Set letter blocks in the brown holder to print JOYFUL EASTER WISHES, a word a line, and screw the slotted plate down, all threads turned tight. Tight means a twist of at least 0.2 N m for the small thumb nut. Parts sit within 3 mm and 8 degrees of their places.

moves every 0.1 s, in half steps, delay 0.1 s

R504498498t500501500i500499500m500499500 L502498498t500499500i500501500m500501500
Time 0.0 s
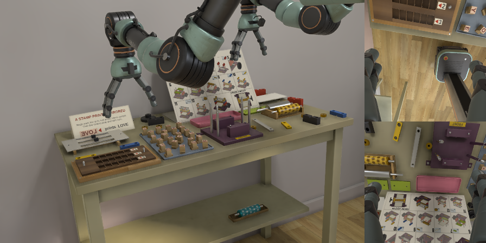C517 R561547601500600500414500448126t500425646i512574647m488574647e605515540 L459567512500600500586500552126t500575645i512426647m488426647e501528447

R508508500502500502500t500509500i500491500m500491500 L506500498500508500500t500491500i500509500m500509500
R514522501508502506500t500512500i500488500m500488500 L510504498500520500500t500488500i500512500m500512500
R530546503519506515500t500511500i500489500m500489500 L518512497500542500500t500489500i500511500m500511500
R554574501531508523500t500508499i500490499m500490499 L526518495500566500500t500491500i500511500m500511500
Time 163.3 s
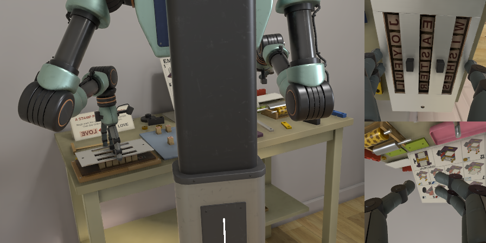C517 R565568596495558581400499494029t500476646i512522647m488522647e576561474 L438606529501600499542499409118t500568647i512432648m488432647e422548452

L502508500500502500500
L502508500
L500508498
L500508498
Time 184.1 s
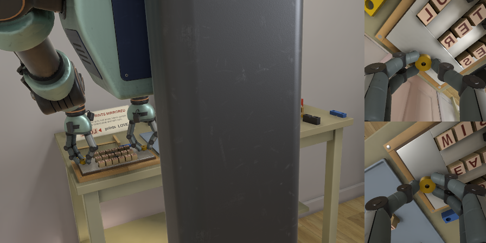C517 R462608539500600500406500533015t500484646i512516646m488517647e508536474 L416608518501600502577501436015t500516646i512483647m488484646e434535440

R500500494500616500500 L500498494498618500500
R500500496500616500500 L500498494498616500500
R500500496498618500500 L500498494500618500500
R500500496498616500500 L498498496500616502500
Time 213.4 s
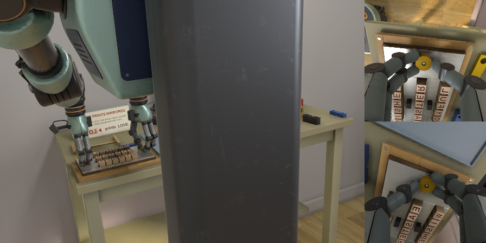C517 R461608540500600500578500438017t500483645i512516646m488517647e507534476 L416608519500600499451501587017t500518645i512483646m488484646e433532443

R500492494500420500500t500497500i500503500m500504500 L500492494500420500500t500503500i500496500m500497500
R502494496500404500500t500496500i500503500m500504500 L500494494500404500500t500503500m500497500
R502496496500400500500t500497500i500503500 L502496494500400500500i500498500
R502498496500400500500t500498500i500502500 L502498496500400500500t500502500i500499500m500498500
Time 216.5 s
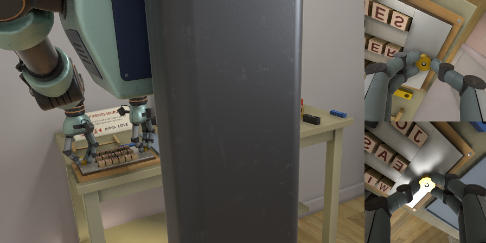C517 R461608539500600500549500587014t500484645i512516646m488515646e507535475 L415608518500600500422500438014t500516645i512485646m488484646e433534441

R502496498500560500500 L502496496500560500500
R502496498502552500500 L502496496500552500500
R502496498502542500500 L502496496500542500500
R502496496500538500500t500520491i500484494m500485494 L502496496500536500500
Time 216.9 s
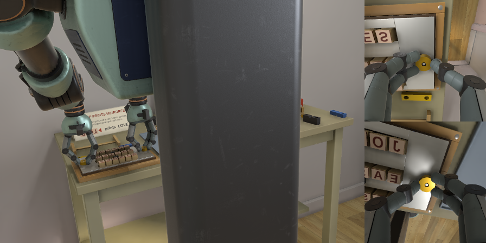C517 R461608539500600500579499561014t500484645i512516646m488515646e507535475 L415608518500600500403500474014t500516645i512485646m488484646e433533442

R502496498500536500500t500523489i500482493m500482493 L502496498500536500500t500480490i500515493
R502496498500536500500t500525487i500480492m500480492 L502496498500538500500t500477489i500517492m500519492
R502496498500536500500t500526486i500479491m500479491 L502496496500536500500t500475487i500520491m500521491
R502496498500536500500i500480491 L502496496500536500500t500474486m500522490
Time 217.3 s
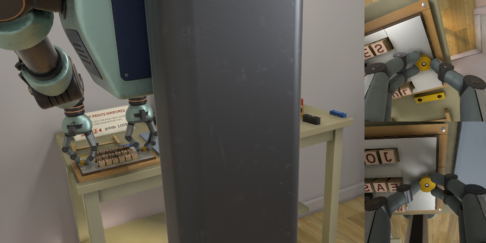C517 R460608539500600500593500537014t500484645i512515646m488516646e507534476 L415608518500600500400500501014t500516645i512485646m488484646e433533442

R504496496500538500500m500478490 L502496496500538500500
R504496496500538500500 L502496496500536500500
R504496496500536500500 L502496496502534500500
R504498496502526500500 L504496496502526500500
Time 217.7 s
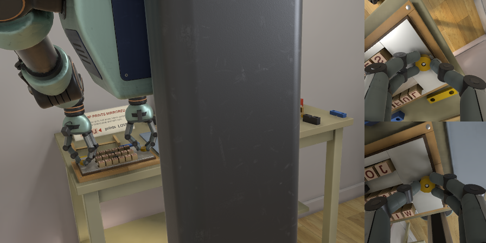C517 R460608539500600500599500510013t500485644i512514646m488516647e507534476 L415608519500600500404500528013t500515645i512485646m488485646e433533442

R504498494502518500500 L504496496500518500500
R502502492500514500500 L504496498500514500500
R502504492498512500500 L504498498500512500500
R502504492498512500500 L504498498500514500500
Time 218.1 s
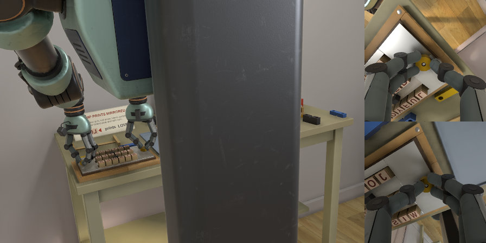C517 R461607540500600501600500497006t500490642i512511645m488515646e507534476 L415608519500600500408500540013t500515644i512486646m488485646e433532442

R502504492498512500500 L504496498500514500500
R502504492498512500500 L504496498500512500500
R502502492500512500500 L504498496500512500500
R502504492500512500500 L504498496500514498500
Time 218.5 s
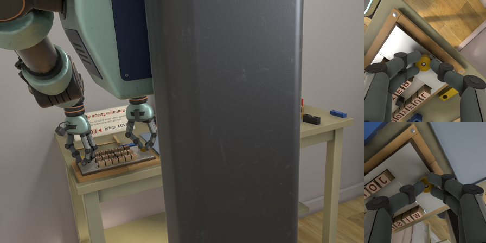C517 R461607540500600501599500488005t500490642i512511645m488515646e507534476 L415608519500600500412500548013t500515644i512486646m488485646e433532442

R500504492498514500500 L504498496500514498500
R500504492498514500500 L504498496500512500500
R500504492500512500500 L504498498500512500500
R500504492500512500500 L504498498500514500500
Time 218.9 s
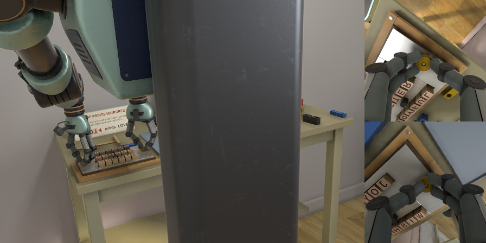C517 R461607540500600501598500478005t500490642i512511645m488515646e507534476 L415608519500600500418500557013t500515644i512486646m488485646e433532442

R500504492498512500500 L504498496500514498500
R502498498500496500500 L502498496500494500500
Lt500477489i500520491
Lt500480489i500518491
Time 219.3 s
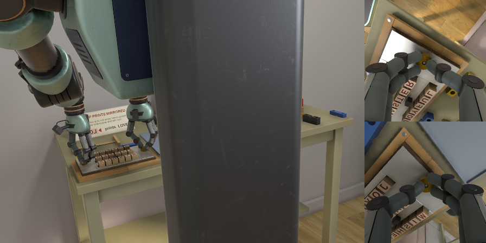C517 R461607540500600501597500477005t500490642i512511645m488514646e507534476 L415607519500600500418500557006t500510642i512487646m488486646e433532442

hold
hold
L500506496500510500500
L500510496500522498500
L500510496500528498500
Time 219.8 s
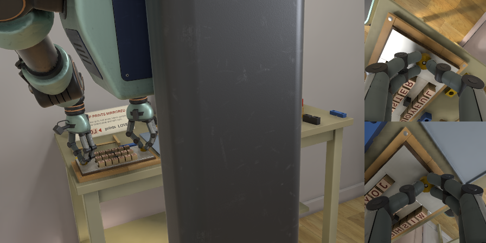C517 R461607540500600501597500477005t500490642i512510645m488514646e507534476 L415607519500600500421499562006t500510642i512487646m488486646e432532443

L500510496498528500500
L500510496498528500500
L500510496500528500500
L500510496500522500500
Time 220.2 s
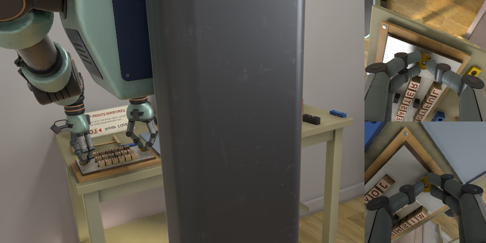C517 R461607540500600501597500477005t500490642i512510645m488514646e507534476 L415607519500600500435500576006t500510642i512486646m488486646e432531443

L500510496500516500500
L500510494498512500500
L500510494498510500500
L500510494498510500500
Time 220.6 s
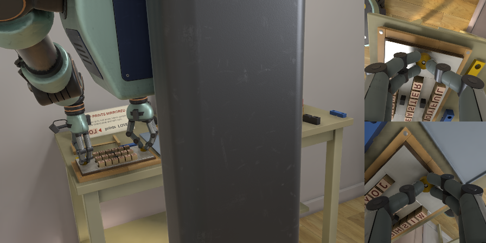C517 R461607540500600501597500477005t500490642i512510645m488514646e507534476 L415607519500600500443500582006t500509642i512486646m488486646e432531443

L500510494500512500500
L500510494500510500500
L500510494498508500500
L500510494498508500500
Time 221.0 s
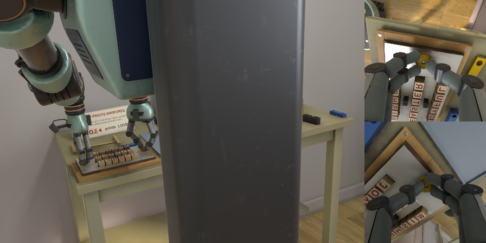C517 R461607540500600501597500477005t500490642i512510645m488514646e507534476 L415607519500600501449500586006t500509642i512485646m488487646e432531443

L500510494500508500500
L500510492500508500500
L500510492498508500500
hold
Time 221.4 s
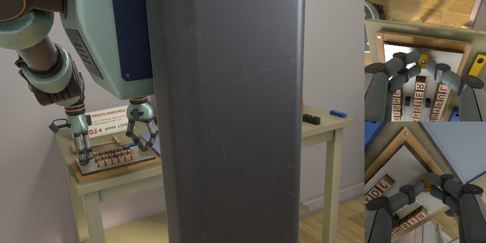C517 R461607540500600501597500477005t500490642i512510645m488514646e507534476 L415607519500600501453499588006t500509642i512485646m488487646e432531443

hold
R500498498t500520490i500485493 L498510492t500482491i500519492m500519492
R500496498t500508496i500496497m500491496 L498508492t500493497i500509496m500508496
Rt500485503i500516502m500512501 Lt500516503i500489500m500487500
R500494498t500470503i500524502m500521501 L498506492t500527504i500478501m500475501
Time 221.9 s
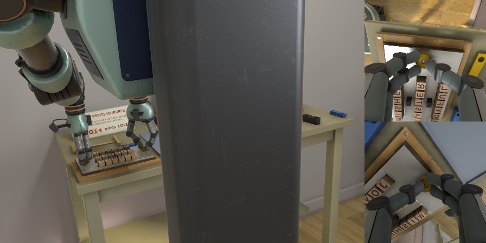C517 R461607540500600501597500477007t500489643i512511644m488515645e507534476 L415607519500600500454500589007t500509641i512484645m488486645e432531443

R500494498t500468503i500533502m500530501 Lt500537504i500475502m500474502
R500494498t500473501i500523501 L498502494t500539503i500478501m500476501
R502484498t500488500m500513500 L500484498t500517500i500488500m500488500
R504470496t500496500m500504500 L502470496t500503499
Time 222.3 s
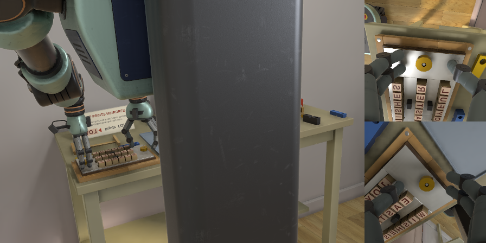C517 R461606540500600501597500477069t500456646i512541647m488542647e507534475 L415607519500600499454501589072t500548645i512458647m488458647e433532443

R510452494 L500450490500498500500t500496500
R518438493 L493436482500494500500
R530430495 L485430473500492500500i500500499
R540432494 L480432465500490500500
